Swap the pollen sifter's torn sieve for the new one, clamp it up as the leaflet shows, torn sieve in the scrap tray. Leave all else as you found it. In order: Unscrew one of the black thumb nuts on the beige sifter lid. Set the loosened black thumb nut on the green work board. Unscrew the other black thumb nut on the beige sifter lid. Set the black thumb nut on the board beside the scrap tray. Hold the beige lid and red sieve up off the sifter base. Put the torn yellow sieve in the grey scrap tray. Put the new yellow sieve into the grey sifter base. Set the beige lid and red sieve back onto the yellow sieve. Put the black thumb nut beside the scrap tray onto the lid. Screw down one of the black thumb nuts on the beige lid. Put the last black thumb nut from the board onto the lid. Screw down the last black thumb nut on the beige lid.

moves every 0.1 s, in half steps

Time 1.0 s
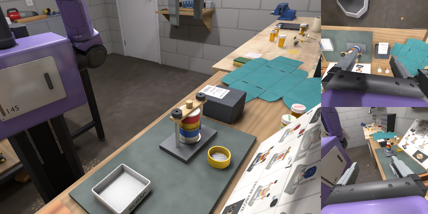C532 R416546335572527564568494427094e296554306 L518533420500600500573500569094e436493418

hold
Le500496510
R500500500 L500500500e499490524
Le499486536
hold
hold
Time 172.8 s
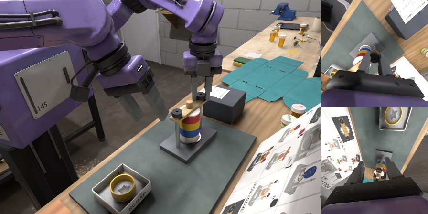C532 R492566345540591505419533548059e398510299 L525579384500600500599500484026e479516454

L500500500500650500500
L500500500500650502500
L500500500500648502500
L500500500500650502500e525544515
L500500500500650502500
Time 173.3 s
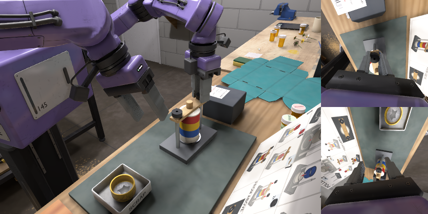C532 R492566345540591505419533548059e398511299 L525579384500600500546500411026e485524458

L500500500500650502500
L500500500500650500500e524546505
L500500500500650500500
L500500500500650500500
L500500500500650500500e518546503
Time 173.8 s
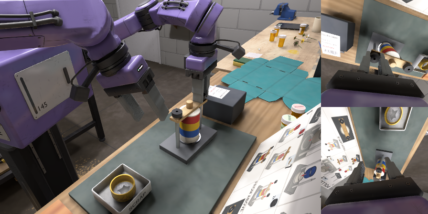C532 R492566345540591505419533548059e398511299 L525579384500600500437500422026e489533459

L500500500500624500500
L500500500500580500500
hold
hold
hold
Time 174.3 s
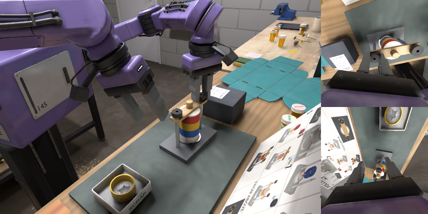C532 R492566345540591505419533548059e398510299 L525579384500600500410500457026e491538459

hold
L500500500500500502510
L500500500500500502509
hold
hold
L498500500500494500500
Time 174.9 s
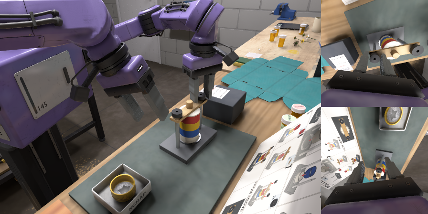C532 R492566345540591505419533548059e398510299 L525579384500600500410500457035e491538459

L498500500500458500500
L500500500500414498500
L500500500500380498500e488466500
L500498500500364500500
L500498500500360500500
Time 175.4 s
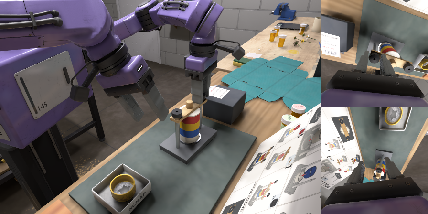C532 R492566345540591505419533548059e398511299 L525579384500600500453500412035e489533459

L500498500500358500500e482460495
L500498500500358500500
L500498500500360500500
L500498500500360500500e478462489
L500498500500360500500
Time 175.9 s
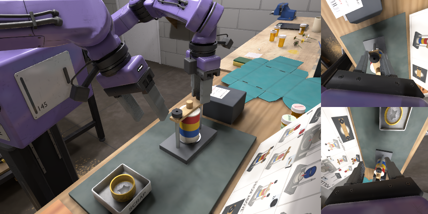C532 R492566345540591505419533548059e398510299 L525579384500600500547500412035e485525458

L500500500500358500500
L500500500500358500500e475462485
L500500502502358500500
L500498502502360500500
L500498502502360500500e471466479
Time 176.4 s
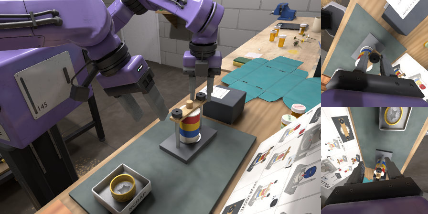C532 R492566345540591505419533548059e398511299 L525579384500600500600500491035e480517454

L500498500500366500500
L500498500500402500500
hold
L500500500500480500500
L500500500500496500484
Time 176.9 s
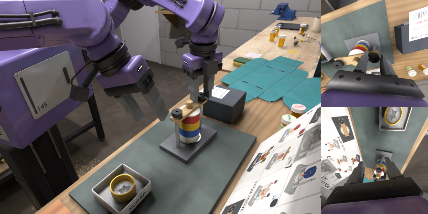C532 R492566345540591505419533548059e398511299 L525579384500600500591500542035e476513451

hold
hold
hold
L500500500500506500500
L500500500500542500492
L500500500500582500500
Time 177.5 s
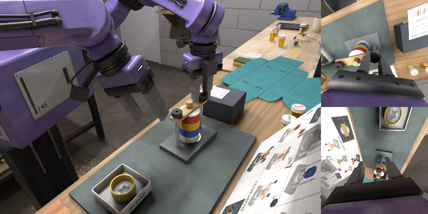C532 R492566345540591505419533548059e398511299 L525579384500600500594500533026e476513451

L500500500500616500500e527530523
L500500500500628500500
L500500500500632500500
L500500500498634500500
L500500500498634500500e527538519
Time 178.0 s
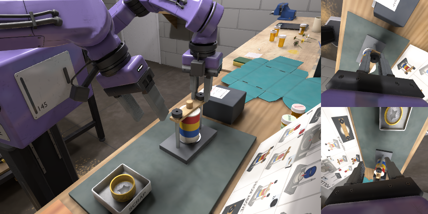C532 R492566345540591505419533548059e398511299 L525579384500600501585500447026e482519455

L500500500498634500500
L500500500500634500500
L500500500500634500500e523540513
L500498500500634502500
L500498500500634502500
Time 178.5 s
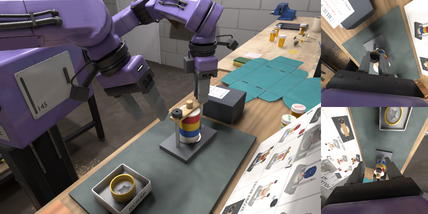C532 R492566345540591505419533548059e398511299 L525579384500600500508500400026e486527458

L500498500500634502500
L500498500500634500500e518542505
L500498500500634500500
L500498500500634500500
L500498500500634502500
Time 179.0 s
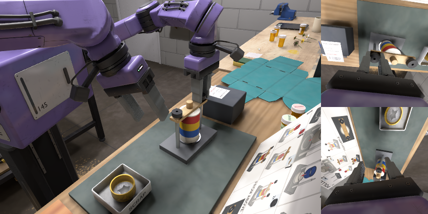C532 R492566345540591505419533548059e398511299 L525579384500600500425501433026e490535459

L500498500500628502500e512538499
L500498500500594502500
L500498500498556500500
hold
hold
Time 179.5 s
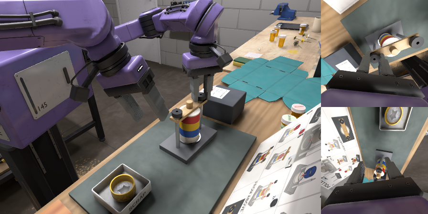C532 R492566345540591505419533548059e398511299 L525579384500600500403500477027e491540459

hold
hold
L500498502502502500513
hold
hold
hold
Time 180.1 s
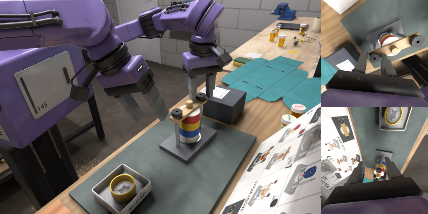C532 R492566345540591505419533548059e398511299 L525579384500600500402500478040e491540459

L498488504498498498500
L496462512496492496500
L493444528492484492500
L488442544487474487500
L486456555483466483500
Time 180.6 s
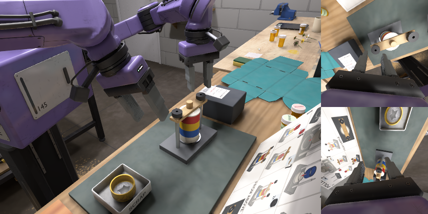C532 R492566345540591505419533548059e398511299 L524571388505600496405504469040e490536464

L485470563481462481500e488498602
L485476565479462483520
L485480563479462483500
L485478563477462485500
L483480563477462485500
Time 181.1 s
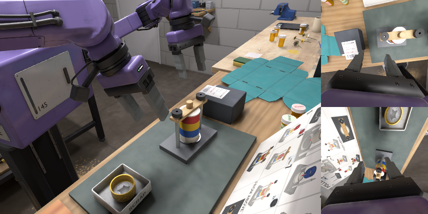C532 R492566345540591505419533548059e398511299 L521566401521597484417509444060e487536485

L483480563475464487500
L485480563475464487500
L488484554478470491500
L493490534486482493500
L495496514494492498500
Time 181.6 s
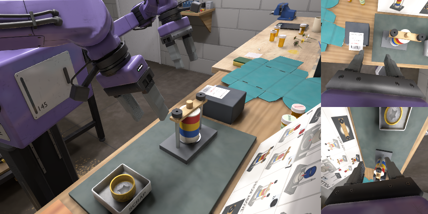C532 R492566345540591505419533548059e398511299 L518563412532591475431505428060e479539501

hold
hold
hold
hold
hold
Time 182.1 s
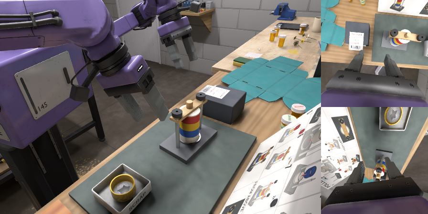C532 R492566345540591505419533548059e398511299 L518563412532591476432505427060e479539502

hold
hold
hold
hold
hold
